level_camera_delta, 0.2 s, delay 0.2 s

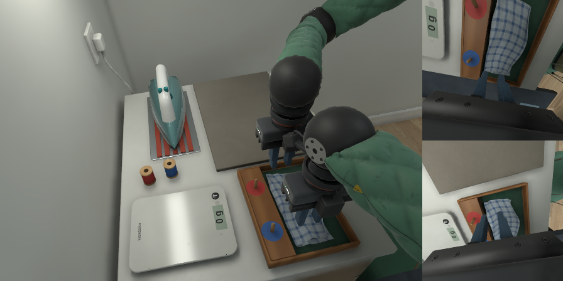R 125 479 400, 0 100 0, 98 0 18, 22. L 153 480 262, 0 100 0, 98 0 18, 22. Base. Camera 566, -4 71 70, 100 6 0

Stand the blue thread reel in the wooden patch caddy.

R515468540500500500526 L464478522503500501508 B500500499
